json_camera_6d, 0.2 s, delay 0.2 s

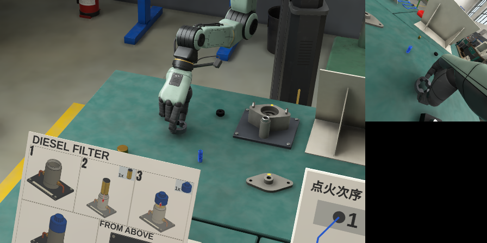R -14 4 1867, -3 83 56, -40 50 -77, 31, tips 19 21 148, 20 91 150, 8 52 84, -13 48 74. Base. Camera 1099, 2 -82 -57
{"arm": {"position": [-0.014, 0.004, 1.867], "rotation": [0.918, 0.245, -0.313, -0.396, 0.502, -0.769], "gripper": 0.031, "thumb": [0.019, 0.021, 0.148], "index": [0.020, 0.091, 0.150], "middle": [0.008, 0.052, 0.084], "ring": [-0.013, 0.048, 0.074]}, "base": [0.000, 0.000, 0.000]}

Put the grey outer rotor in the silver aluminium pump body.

{"arm": {"position": [0.036, -0.038, 1.845], "rotation": [0.962, 0.175, -0.207, -0.270, 0.527, -0.806], "gripper": 0.016, "thumb": [0.020, 0.033, 0.146], "index": [0.021, 0.079, 0.148], "middle": [0.008, 0.052, 0.078], "ring": [-0.013, 0.049, 0.070]}, "base": [0.000, 0.000, 0.000]}
